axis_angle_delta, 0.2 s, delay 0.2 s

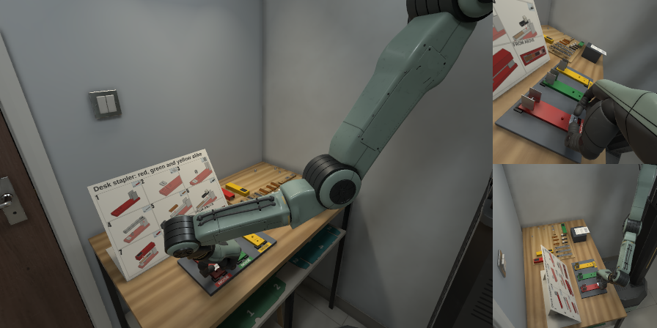R 419 326 812, 18 2 -98, -4 -100 -3, 7, tips 23 37 129, 24 73 131, 8 54 76, -13 51 67. Base. Camera -30 630 1383, 66 -63 -41, -70 -71 -2

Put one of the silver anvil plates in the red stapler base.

position: -0.1 0.1 -0.3; rotation: -0.75 -0.25 0.61 0.1; gripper: 0.0; thumb: 0.1 1.0 -0.4; index: 0.2 -0.9 -0.4; middle: 0.0 0.0 0.0; ring: 0.0 0.0 0.0
base: 0.0 0.0 0.0
